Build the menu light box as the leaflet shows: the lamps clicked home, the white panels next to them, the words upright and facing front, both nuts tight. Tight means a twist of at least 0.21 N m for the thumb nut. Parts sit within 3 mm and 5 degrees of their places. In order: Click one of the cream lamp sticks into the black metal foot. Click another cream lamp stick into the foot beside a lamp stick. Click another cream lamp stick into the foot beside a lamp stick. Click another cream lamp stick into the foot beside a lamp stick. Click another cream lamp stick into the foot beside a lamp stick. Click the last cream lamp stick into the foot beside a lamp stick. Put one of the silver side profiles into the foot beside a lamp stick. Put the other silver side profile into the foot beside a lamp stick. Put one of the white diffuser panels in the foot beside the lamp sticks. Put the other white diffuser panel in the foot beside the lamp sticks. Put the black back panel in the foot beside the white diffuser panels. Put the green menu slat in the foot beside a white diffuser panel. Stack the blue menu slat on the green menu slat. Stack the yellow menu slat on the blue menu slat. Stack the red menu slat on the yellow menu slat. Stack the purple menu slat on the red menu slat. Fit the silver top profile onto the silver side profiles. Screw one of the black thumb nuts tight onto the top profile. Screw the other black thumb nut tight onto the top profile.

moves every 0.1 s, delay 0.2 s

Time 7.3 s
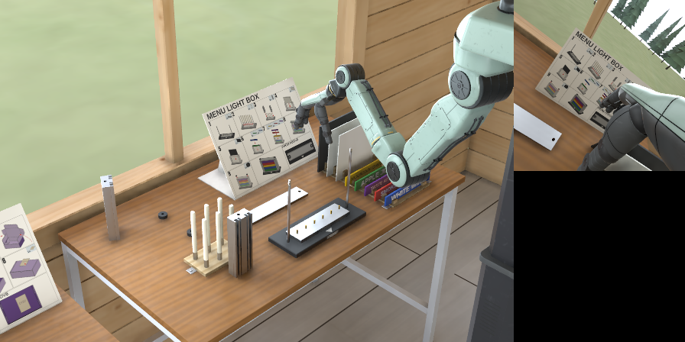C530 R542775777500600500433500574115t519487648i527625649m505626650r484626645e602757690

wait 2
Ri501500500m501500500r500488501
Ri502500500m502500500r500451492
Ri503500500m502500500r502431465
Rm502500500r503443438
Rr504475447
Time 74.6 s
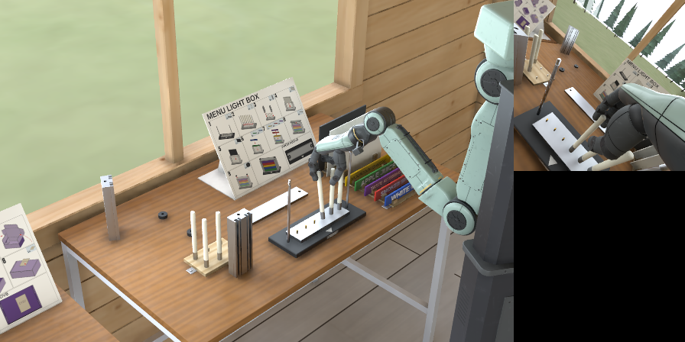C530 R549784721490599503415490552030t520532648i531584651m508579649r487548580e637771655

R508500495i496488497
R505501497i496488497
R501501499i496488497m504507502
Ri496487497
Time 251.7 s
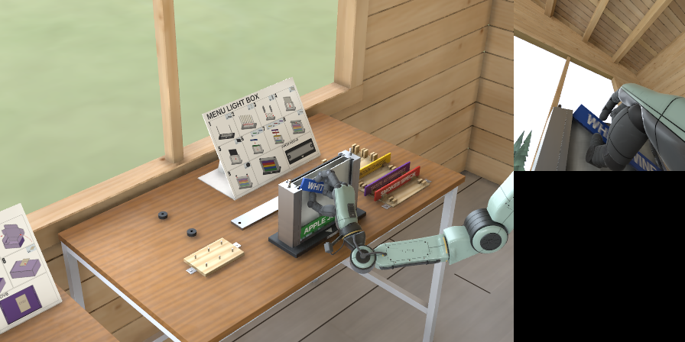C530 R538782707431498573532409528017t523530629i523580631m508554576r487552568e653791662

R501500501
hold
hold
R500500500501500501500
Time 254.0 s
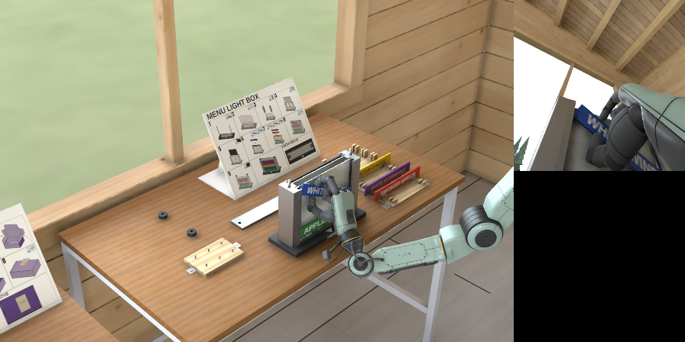C530 R538786707433493574530406519018t522531629i523580631m508554576r487552567e650789663

R499500497
hold
hold
R500500497
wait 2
R500499498
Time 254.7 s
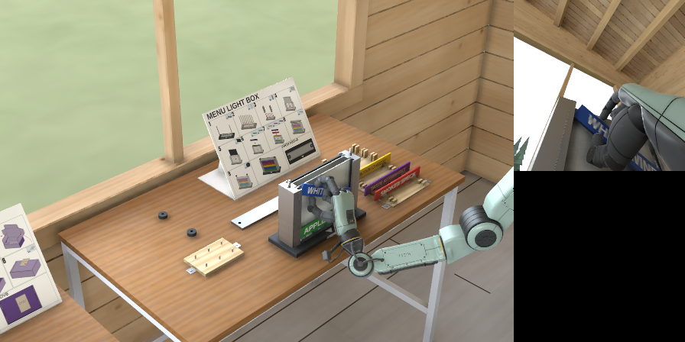C530 R538786706433493574530406519018t522531629i523580631m508555576r487551567e650789662

hold
R500500498
hold
R501499499
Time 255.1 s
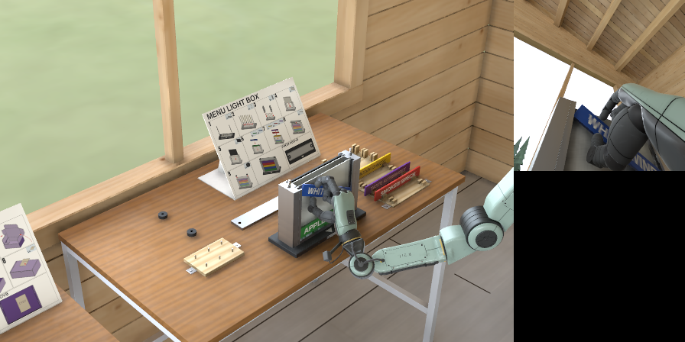C530 R538786705433493574530406518018t521531629i523580631m508555576r487551567e650789662

hold
hold
hold
R500502500501500499500
R499505499503501499500
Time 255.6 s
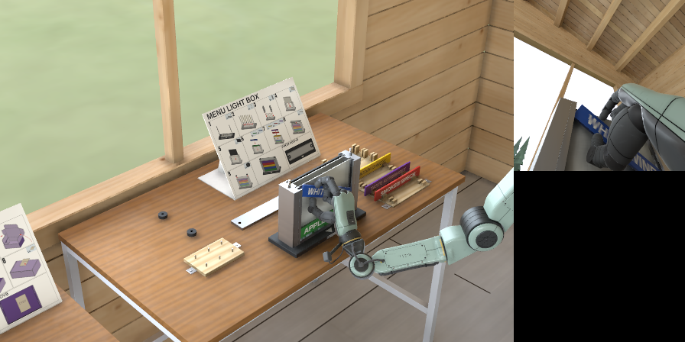C530 R538786705433493574530406518018t522531629i523580631m508555576r487551567e650789662

R499507499505501498500
R498509499505501497500
R499510499505501497500
R499510499505500496500
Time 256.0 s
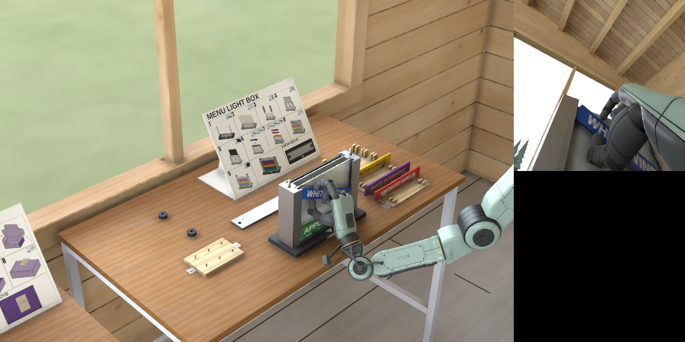C530 R538789705434490574527405512018t522531629i523580631m508555576r487551567e647787663

R499512499504500495500
R499513499504500494500
R499510499504500495500
R500507500503500497500
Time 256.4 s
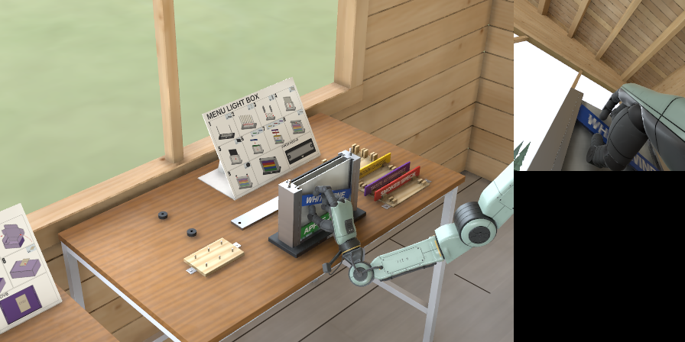C530 R537794705433490574521402505018t522531629i523580631m508555576r487551567e645786664

R500504500
hold
hold
hold
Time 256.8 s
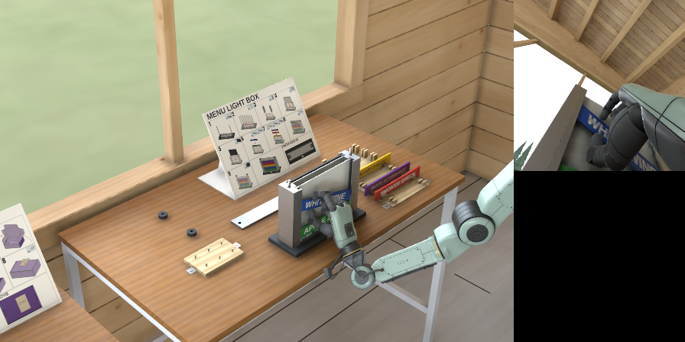C530 R537796705433489573518402503018t522531629i523580631m508555576r487551567e644785664

R500501500501500498500
R500503500501500497500
R500506500501499496500
R500507499501499495500
R501509499502500495500
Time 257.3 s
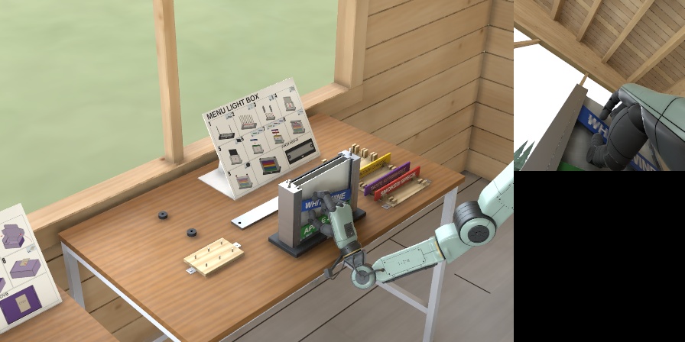C530 R537797705432491573515401502018t522531629i523580631m508555576r487551567e646787664

R500510499503500495500
R500511500504500495500
R500511500504500495500
R500509499504500496500
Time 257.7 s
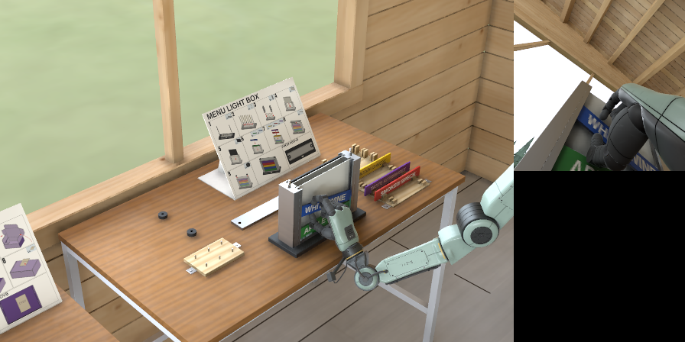C530 R537802704432493573507400497018t522531629i523580631m508555576r487551567e647787665

R500507500
R500504501501500499500
hold
hold
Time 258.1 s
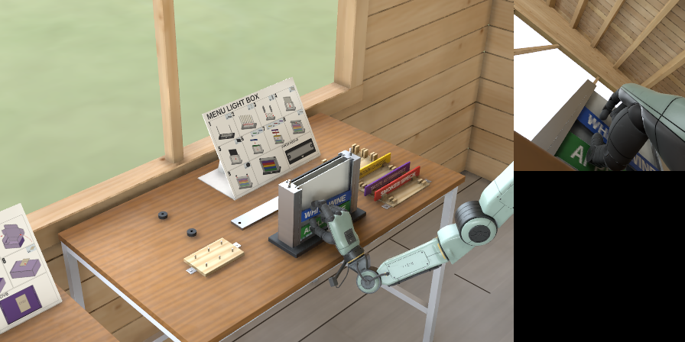C530 R537804704431493572504400494017t522531629i523581632m508555576r487551567e646787665

hold
Rt499505498i501492497
R500499500t500502499i500497499
Rt500499500i500501500
R500498500
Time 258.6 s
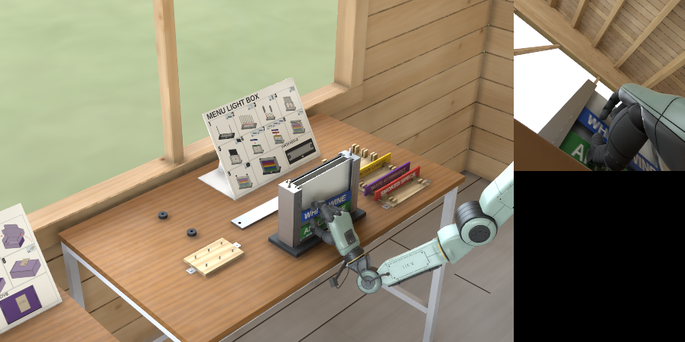C530 R537805704431494572503400494017t522531629i523581632m508555576r487551567e647787665

Rt500498500i500501500
R501498500t500498500i500502500
R502498498t500497500i500503500
R504498496t500497500
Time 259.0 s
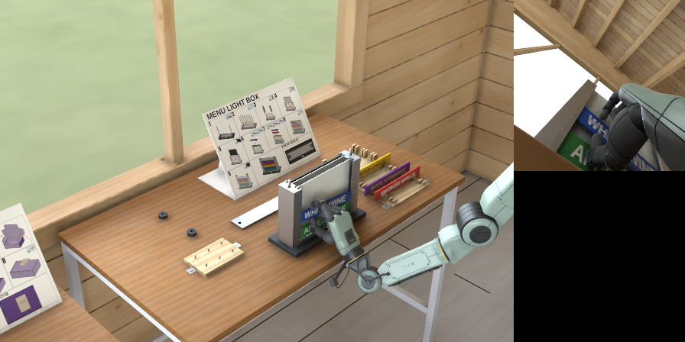C530 R537804704431493572503400493020t522530629i523582632m508555576r487551567e648788665

R507496492
R510494489t500501500m500499505r500498504
R511489488i499500499m500499507r500497507
R512484489m500500507r500498509
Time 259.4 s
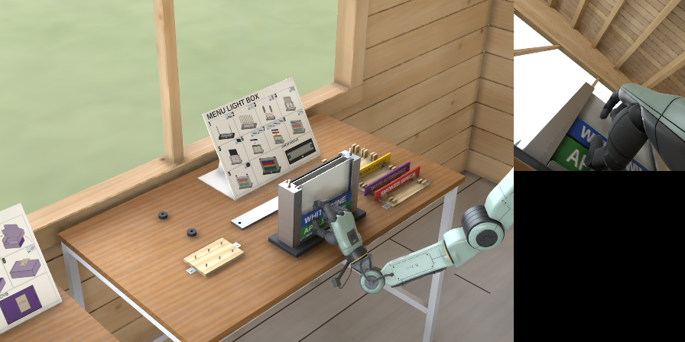C530 R540802701431494572503400494023t522527629i523585632m508554577r487551568e654791664

R511480490m500500507r500499507
R509478491m500499506r500500505
R506480493m500499505
R504484496
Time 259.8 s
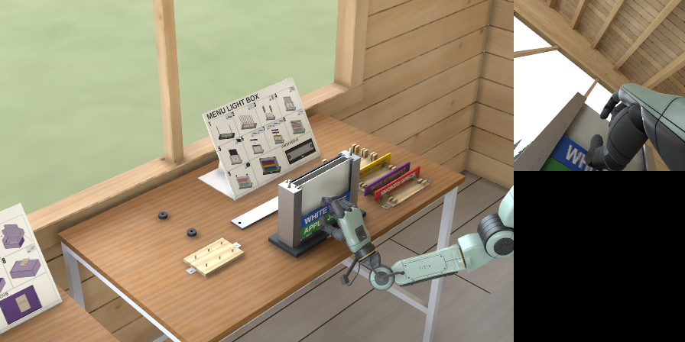C530 R545793696431494572502400494021t522529629i522585631m508553588r487548579e666796662

R502490498r500500501
R501494499
R500497499
hold
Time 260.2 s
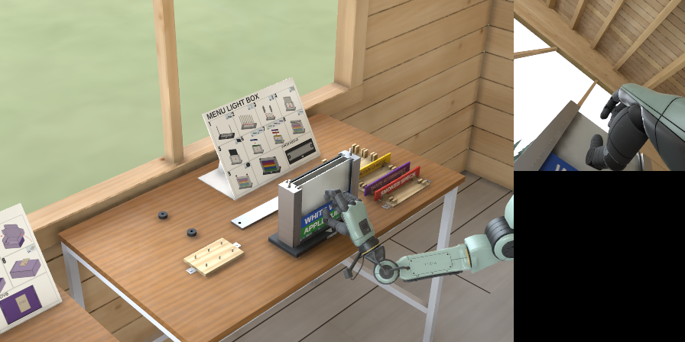C530 R545789695431494572503400494021t522529629i522585631m508553589r487548580e669797662

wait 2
Rt501499501i500501502m500500501
Rt501493510i500509512m499501514
Rt501480519i503524519m498511538
Rt501470518i503534514m499545554
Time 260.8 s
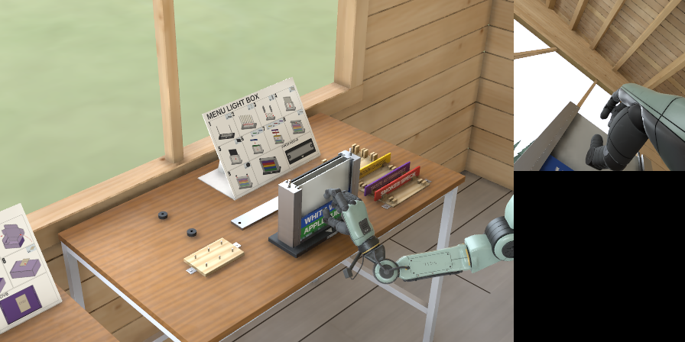C530 R545789695431493572503400493022t522528630i522586633m508552590r487548580e669797662

Rt498468507i506527504m501562542
Rt497480500i507513499m502551518
Ri505503499m501529502
Rt498497499m500515500
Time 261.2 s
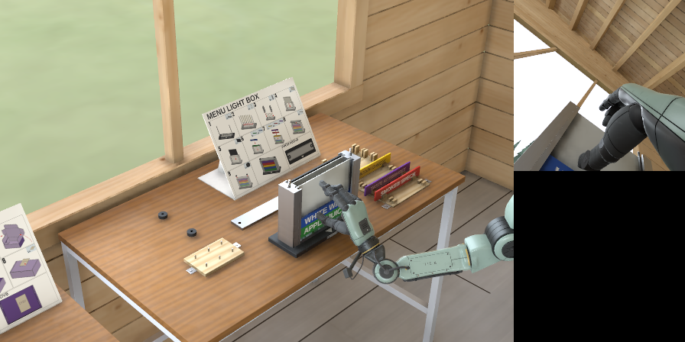C530 R545789695431493572503400493107t521490648i528622650m508611650r487548580e669797662

Rm500508500
hold
R503498500501501500500t500507501i500499500m500495500
R509495501503503500500t500510501i500496499m500491500
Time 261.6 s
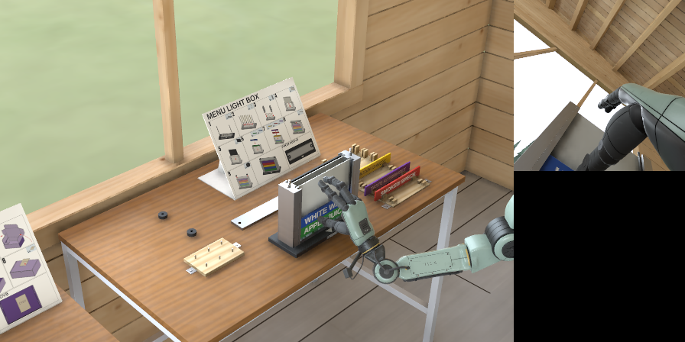C530 R545789695431493572503400493115t520488648i530621651m508625650r487548580e669797662

R517492503505505500500t500512501i500494499m500489500
R525487505508508500500t500511500i501494498m500490500
R530483508511510498500t500511500i501493499m500490500
R533481511512511495500t500511500i500492500m500490500
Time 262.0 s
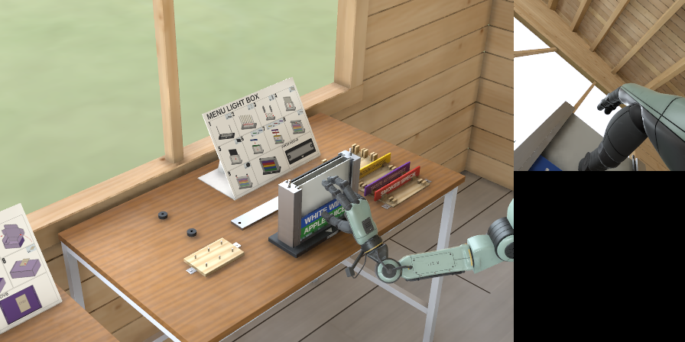C530 R551786696436489576502401487096t520500649i530614650m508615650r487548580e674799662

R533481514511511492500t500511500i500490500m500489500
R531482517510510490500t500511500i500490500m500489500
R529483520509510488500t500510500i500489500m500489500
R526485522506509486500t500509500i500489500m500489500
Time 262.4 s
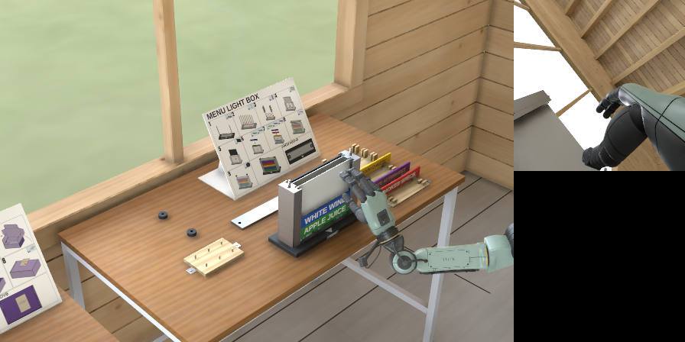C530 R565777702447482583489405472069t520514649i531603650m508601650r487548580e690802664

R524487523503508485500t500508500i500489500m500489500
R522488525501508484500t500509500i500490500m500490500
R519489525499507485500t500509500i500490500m500490500
R515492524496506486500t500508500i500495500m500495500
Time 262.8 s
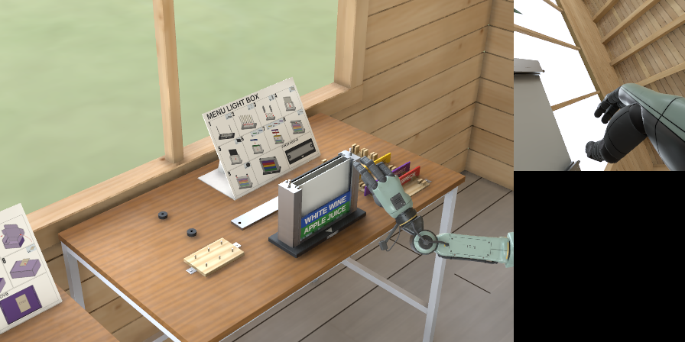C530 R577771712454486588464413468044t520525649i531588650m508587650r487548580e704802663

R512494522495505487500t500503500i500495500m500496500
R509496519495504490500i500499500
R506497517495503492500t500505499i500496500m500496499r500500499
R505498516495503492500t500501500i500498500m501500500r499500500
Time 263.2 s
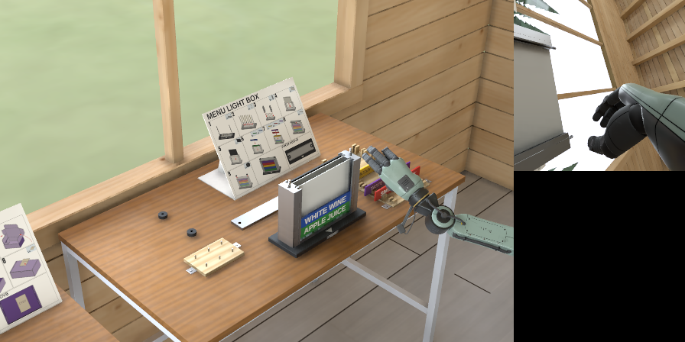C530 R584768723461500592444421476028t520533649i531580650m508579650r487548580e710802661

R506498516494503493500t500505499i500498499m500498499r500500499
R505498515494502493500t500499500i500501500m500501500r500500501
R504499515494502493500i500501500
R504499516493503494500
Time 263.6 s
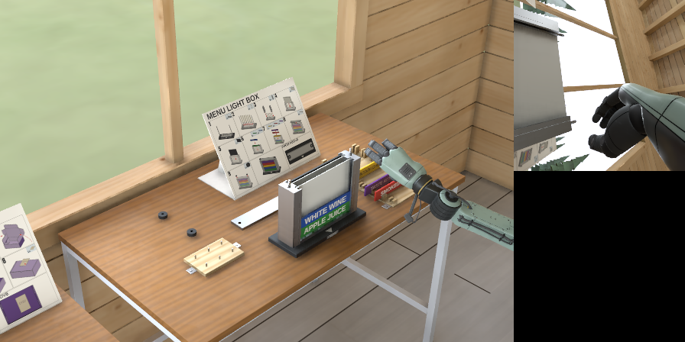C530 R586768730465512593434426485022t520536648i531577649m508577649r486548579e709802661

R504499517493503494500
R504500518492503493500
R504501520491503493500
R503501522490503493500
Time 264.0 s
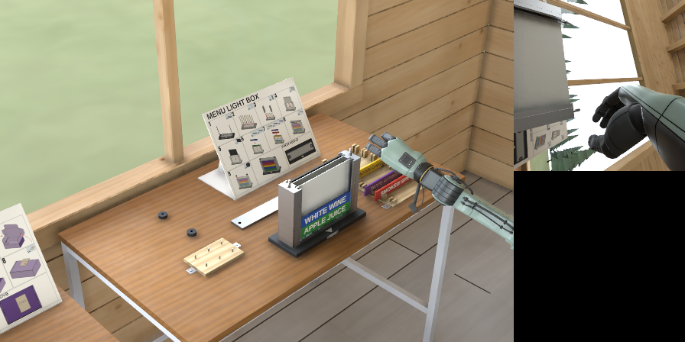C530 R588768737470524592427432494025t520535648i531579650m508578649r487548580e705802662

R504503527487503493500
R504504531485504493500
R503505532484504493500
R502507533483504494500
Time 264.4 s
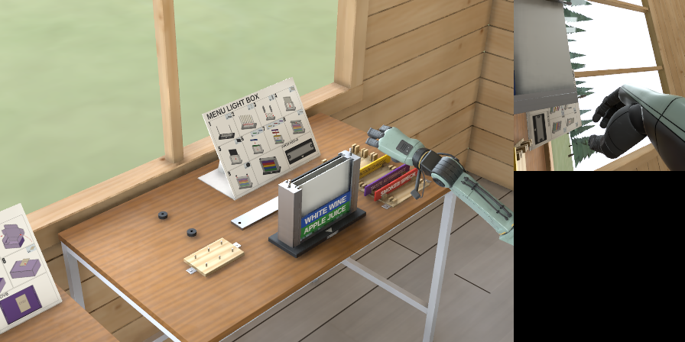C530 R590770748478543588420441509025t520535648i531579650m508578649r487548580e695802666

R502508533482504495500
R502509533482504496500
R502511534483505497500
R502513534483505498500
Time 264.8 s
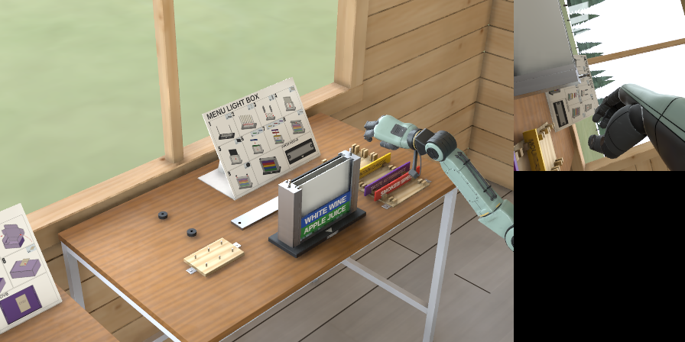C530 R592774763488566575416453528025t520535648i531579650m508578649r487548580e681800677

R501515534482505500500
R501517534482505500500
R501519533483505501500
R501521532483505502500
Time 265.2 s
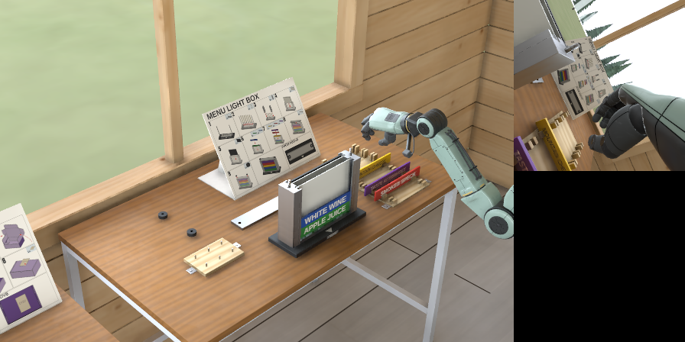C530 R592781777494583555418465545025t520535648i531579650m508578649r487548580e672794691

R501525531483505502500
R500528530484506503500
R500532527484507504500
R501535522485507504500
